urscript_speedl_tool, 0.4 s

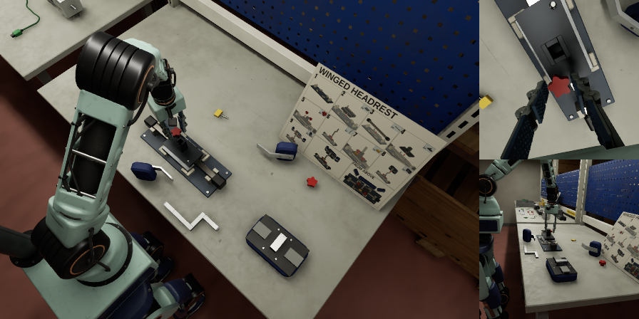R -213 896 548, -1 100 0, -82 -1 -58, 41. Base. Camera 1830, 0 90 44, 100 0 0

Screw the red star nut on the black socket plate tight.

speedl(in_tool([0.001, -0.002, -0.001, -0.01, -0.01, -1.89]), a=5)
rq_move(202)
set_base([0.000, 0.000, 0.000])
